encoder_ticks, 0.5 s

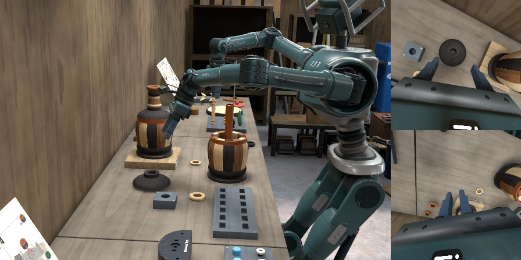R joints 119 52 -115 101 -74 83 13, 467 -266 252, 3 2 -100, -51 86 0, 17. L joints 101 21 -109 77 77 -69 -106, 625 120 191, 44 10 -89, 22 -97 0, 76. Torso joints 414. Base. Camera 416 1632 634, 7 -96 -27, -100 -8 2
3401,2645,735,3195,1210,2996,2200,17,3192,2288,808,2928,2925,1267,839,76,414,0,0,2048

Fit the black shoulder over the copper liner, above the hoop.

3401,2645,735,3196,1209,2996,2200,17,3053,2212,731,2776,2725,1392,1002,76,414,0,0,2048
